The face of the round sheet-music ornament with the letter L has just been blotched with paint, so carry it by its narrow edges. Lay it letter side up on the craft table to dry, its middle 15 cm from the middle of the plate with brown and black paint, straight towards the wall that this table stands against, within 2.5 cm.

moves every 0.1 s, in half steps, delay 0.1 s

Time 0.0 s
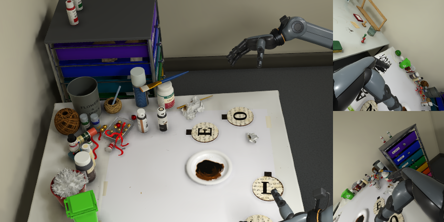C542 R551790621448534422420514559096t517487622i529606624m506607625r482607621e678807636 L543779454448528580572465559096t517513622i529394624m506393625r482393621e660805414

hold
Rm500498500
Rm500481499r501490501
Rm500456486r504458495
Ri500499500m500445464r505437468
Rm500460458r503450449
Rm500483470r501478455
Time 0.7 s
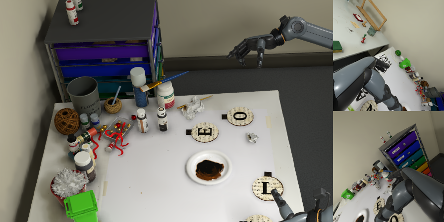C542 R551790621448534422420514559073t517487622i529605624m506548591r487543590e678807636 L543779454448528580572465559096t517513622i529394624m506393625r482393621e660805414

hold
Rm500498494r500500492
Ri500499501m500499495
R502504485506498499500t500506502i499489502
R506510461512496496500t500511502i498484500
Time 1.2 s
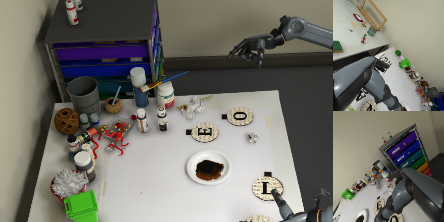C542 R552790620448535422420513559068t517488622i529602625m506543575r487540567e678806636 L543779454448528580572465559096t517513622i529394624m506393625r482393621e660805414

R508516439520494491500t500512501i499487498
R510522421526492488500t500511499i499490492
R511524412531490489500t500510494i499489486
R512524410531488489500t500512487i499489487
R512524408529488488500t500511485i499490492
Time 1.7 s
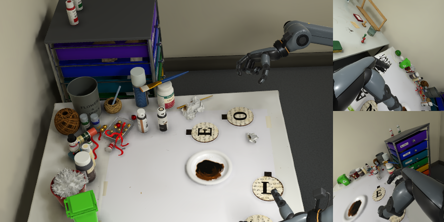C542 R555797600458558430417507555035t517509618i527578611m506543575r487540567e677798643 L543779454448528580572465559096t517513622i529394624m506393625r482393621e660805414

R512524408530488486500t500510490i500497498e443468533
R512524410532490487500t500504497e428472530
R512524410531490489500t500504500i499493498m500500499r500500499
R511524409531488489500t500503499i500498500m500501500r500501500
R511524409532488487500t501506498i500496499e374482505
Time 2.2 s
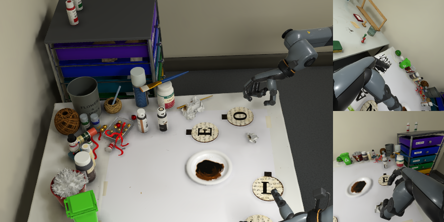C542 R558804575472580446412501547022t517519609i526570608m506544574r487540566e655789650 L543779454448528580572465559096t517513622i529394624m506393625r482393621e660805414

R511524412532490487500t500502499i500502501m500500501r500500501e364504482
R512526410531490489500e361520461
R512528410531488489500e364528439
R509530411532488487500e367522426
R510534414530488486500e372492425
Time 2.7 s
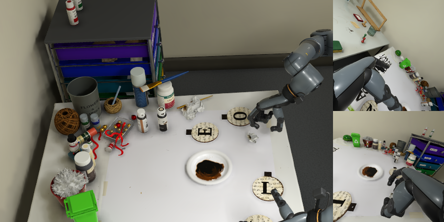C542 R561813552486595470408499539020t517521608i526572609m506544575r487540567e619794638 L543779454448528580572465559096t517513622i529394624m506393625r482393621e660805414

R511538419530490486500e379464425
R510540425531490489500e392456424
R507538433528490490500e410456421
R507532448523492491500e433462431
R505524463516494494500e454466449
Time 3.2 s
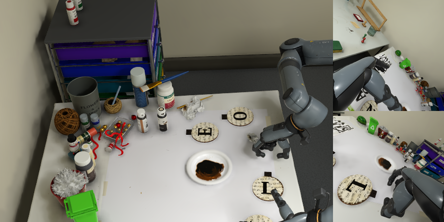C542 R564823533498600496405499531021t517521608i526572609m506544575r487540567e592784617 L543779453448528580572465559096t517513622i529394624m506393625r482393621e660805414

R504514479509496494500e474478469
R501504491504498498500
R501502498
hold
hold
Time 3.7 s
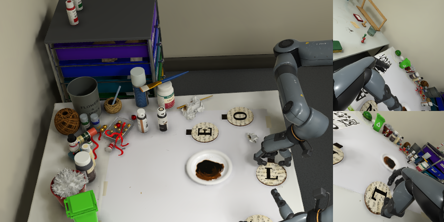C542 R564825531500600501404500529021t517521608i526572609m506544575r487540567e589781613 L543779454448528580572465559096t517513622i529394624m506393625r482393621e660805414

hold
hold
R509502527498498499500e508474529
R518504554498496499500e517444556
R524506577500496500500e534442574
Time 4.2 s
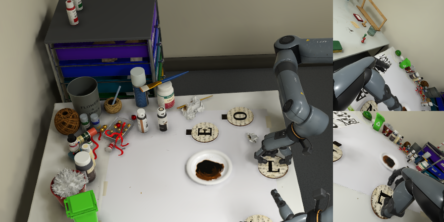C542 R566826536500600500404500528021t517521608i526572609m506544575r487540567e590775619 L543779453448528581572465559096t517513622i529394624m506393625r482393621e660805414

R527506584500496500500e551458583
R525506573
R519504552501498498500
R508502529501498498500
hold
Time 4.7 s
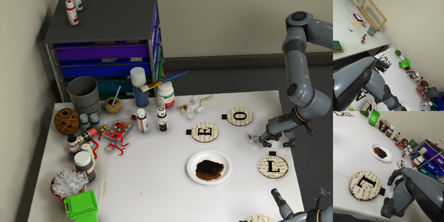C542 R571827553500600500403500525021t517521608i526572609m506544575r487540567e602767635 L543779454448528581572465559096t517513622i529394624m506393625r482393621e660805414

hold
hold
R487516499500502500500
R473530497
R478536498500502500500
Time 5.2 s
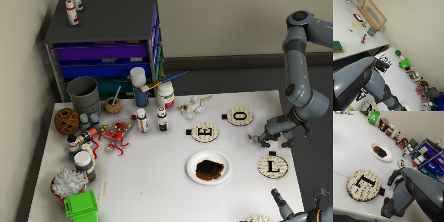C542 R568830552500600500403500526021t517521608i526572609m506544575r487540567e601769634 L543779454448528580572465559096t517513622i529394624m506393625r482393621e660805414

R491534499
R500530500
R500522500
R500512500
hold
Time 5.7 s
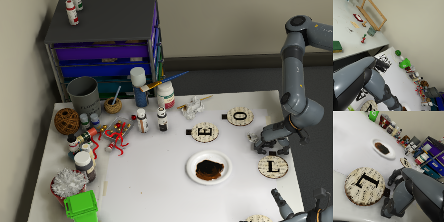C542 R567836552499600500404499526020t517521607i526571608m506544575r487540567e601772634 L543778454448528580572465559096t517513622i529394624m506393625r482393621e660805414

Ri500501501
hold
Rt500502501i500498501
R502502501t500504501i500496501
R502496501
R500496500t500504500i500496500
Ri500495500
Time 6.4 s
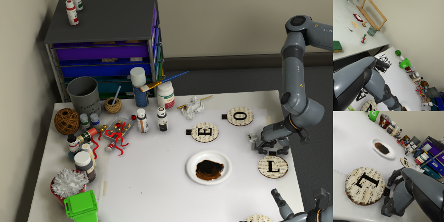C542 R567836552500600500404500526015t517524608i526568609m506544575r487540567e601772634 L543779454448528580572465559096t517513622i529394624m506393625r482393621e660805414

Rt500502500i500495500
Rt500502500i500495500
Rt500503500i500495500
Rt500503500i500495500
Rt500499500i500499500
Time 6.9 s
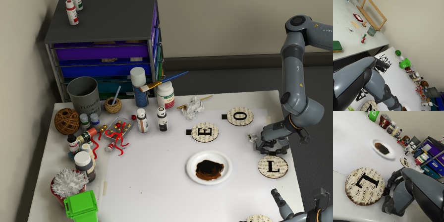C542 R567836552500600500403500526008t517528608i525561609m506544575r487540567e601772634 L543779454448528580572465559096t517513622i529394624m506393625r482393621e660805414

Rt501503498i500497498m500500498r500500498
R500500500m500500497r500500497
R500498500t501505498i500495498
Rt500505498m500500497r500500498
Rt500506498i499493497r500501498
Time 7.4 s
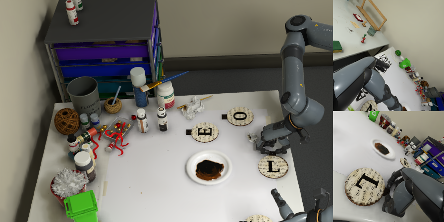C542 R567835552500600500403500526008t517528608i525561609m506544572r487540564e601771634 L543779454448528580572465559096t517513622i529394624m506393625r482393621e660805414

Rm500500497r500501498
Rt501507497i499492496r500501498
R500498500
R500492500t502508496m500500499r500500498
R500484500t502509496i499491495m500500498
R500472500
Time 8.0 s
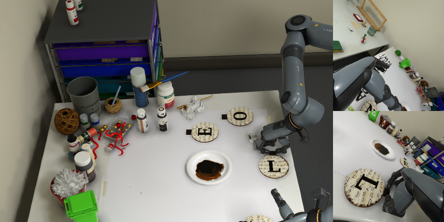C542 R567834552500600500403500526008t517528608i525561610m506544569r487541561e601771634 L543779454448528580572465559096t517513622i529394624m506393625r482393621e660805414

R500464500t502510496i499489494r500500499
R500466500
R500472500t502511495i499488493m500501499r500501498
R502484501
Rt502513495i499487493m500501498
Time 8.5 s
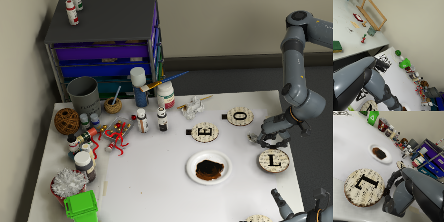C542 R567826552500600500403500526008t517528608i525561609m506544567r487542559e601767634 L543779454448528580572465559096t517513622i529394624m506393625r482393621e660805414

hold
Rt503514494i499486492m500500498r500500499
R496498500
R478494500
R458490502
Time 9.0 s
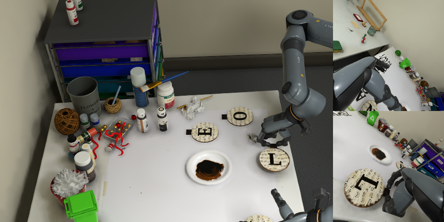C542 R566826552500600500403500526008t517528609i525560609m506545564r487542557e601766634 L543779454448528580572465559096t517513622i529394624m506393625r482393621e660805414

R437486502500498500500
R418484502500496500500
R405486503
R395490504499496502500
R394494503
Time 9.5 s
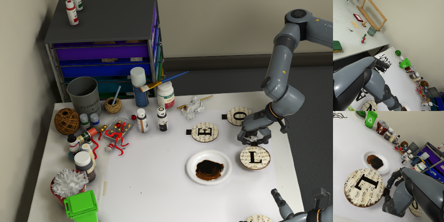C542 R546822553500600500403500524008t517528609i525560609m506545564r487542557e598764631 L543779454448528580572465559096t517513622i529394624m506393625r482393621e660805414

R394496503499496502500
R394500503
R392502505499496502500
R392500505
R392500505501496503500e471514453
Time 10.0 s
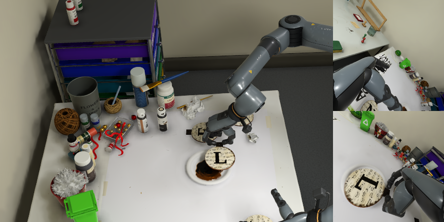C542 R514821554501600500402501521008t517528609i525560609m506545564r487542557e590766622 L543779454448528580572465559096t517513622i529394624m506393625r482393621e660805414

R392500502501496503500
R394502503501496503500
R392502505
R396506502499496502500
R421530501
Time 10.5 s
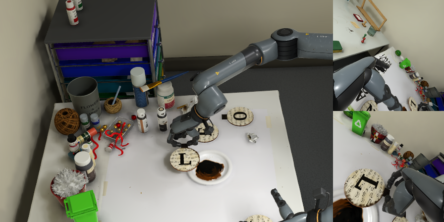C542 R488822555501600500402501518008t517528609i525560609m506545564r487542557e582767603 L543779454448528580572465559096t517513622i529394624m506393625r482393621e660805414

R451554502
R475558503
R490548501
R500536500501500503500
R500524500
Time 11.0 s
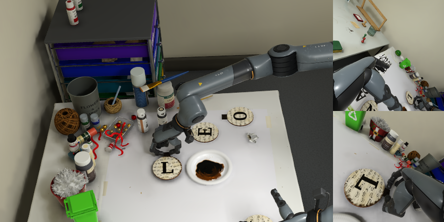C542 R478834555501600500401501517008t517528609i525560609m506545564r487542557e580772593 L543779454448528580572465559096t517513622i529394624m506393625r482393621e660805414

R500512500
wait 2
Rt502511495i499489494r500500499
Rt501504498i500496498r500500499
Rt500499500i500501500r500500501
Rt500498500r500500501
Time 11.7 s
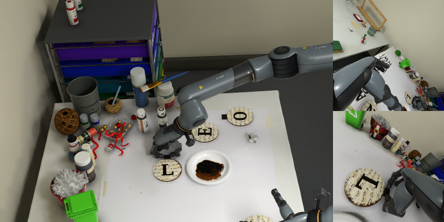C542 R478835555500600500401500516009t517528608i525561609m506545564r486542557e580773593 L543779454448528581572465559096t517513622i529394624m506393625r482393621e660805414

Rt500497500i500502500
Rt500497500i500503500
Rt500494500i501508500m500500502r500499501
Rt500490500i501514500m500499505r500499505
Rt500489501i501514500m500500506r500498506
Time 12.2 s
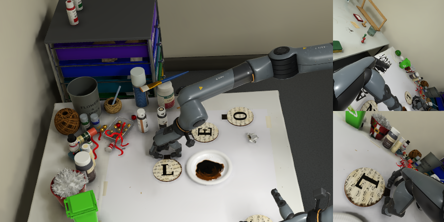C542 R478836555500600500401500516019t517521607i526568609m506544566r487541559e580773593 L543779454448528580572465559096t517513622i529394624m506393625r482393621e660805414

Rt501492500i501511500m500500506r500499506
R500500500m500500505r500499504
R500488500500500500500t500501500i500501500m500499505r500500503
R503472499501500503500t500506499i499493499m500500501r500501500
R513450501499500509500t500512498i499487497m500500497r500500497
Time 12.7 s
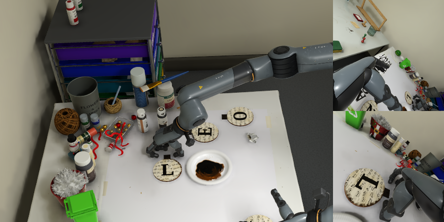C542 R478833555499600500401499516027t517516608i527577608m506544574r487540566e580772594 L543779454448528581572465559096t517513622i529394624m506393625r482393621e660805414

R526438505498500515500t501514497i499486496m500500497r500500497
R538440508495500523500t500498500i500501501m500500502r500500502e523488583
R545444507493500529500t500494501
R550448508494500532500r500500503
R551448506495500530500i500503501
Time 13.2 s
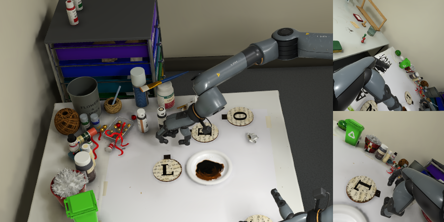C542 R487817556476597496404477517022t518520607i526572608m506544575r487540566e587767616 L543779454448528581572465559096t517513622i529394624m506393625r482393621e660805414

R548450507496500528500
R542452505496500528500
R533464504496500521500
R524474503498500515500
R512486500499500509500
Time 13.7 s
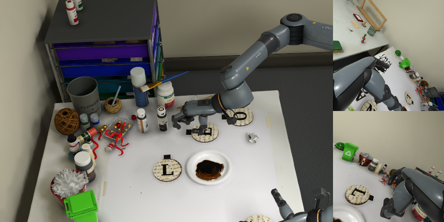C542 R497805558455589493412456518023t518519607i526573609m506544575r487540567e595765628 L543779454448528581572465559096t517513622i529394624m506393625r482393621e660805414

R504496500
hold
hold
hold
hold
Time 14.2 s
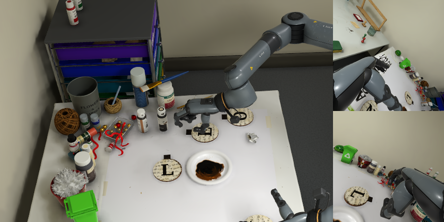C542 R497805558453588493412455518023t518519607i526573609m506544575r487540567e595765629 L543779454448528580572465559096t517513622i529394624m506393625r482393621e660805414

hold
hold
hold
hold
hold
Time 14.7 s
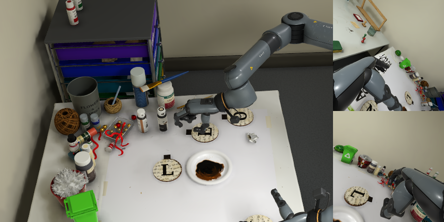C542 R497805558453588493412455518023t518519607i526573609m506544575r487540567e595764629 L543779454448528580572465559096t517513622i529394624m506393625r482393621e660805414

done
